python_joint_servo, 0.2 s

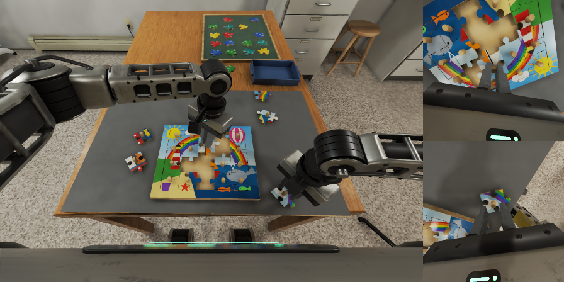R joints 59 64 -95 139 -124 79 -46, 248 -207 58, 0 0 -100, -82 -58 0, 26. L joints 72 12 -92 88 78 -91 -142, 391 14 77, -12 10 -99, 62 78 1, 10. Torso joints 375. Base. Head 0 57. Camera 110 0 514, 54 0 -84, 0 -100 0
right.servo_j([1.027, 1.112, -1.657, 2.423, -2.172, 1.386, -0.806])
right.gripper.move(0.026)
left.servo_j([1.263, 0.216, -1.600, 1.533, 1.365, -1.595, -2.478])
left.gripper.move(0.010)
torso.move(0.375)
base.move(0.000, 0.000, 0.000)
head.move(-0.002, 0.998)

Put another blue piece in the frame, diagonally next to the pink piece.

right.servo_j([1.028, 1.111, -1.657, 2.423, -2.171, 1.387, -0.805])
left.servo_j([1.256, 0.215, -1.604, 1.529, 1.360, -1.590, -2.481])
left.gripper.move(0.000)
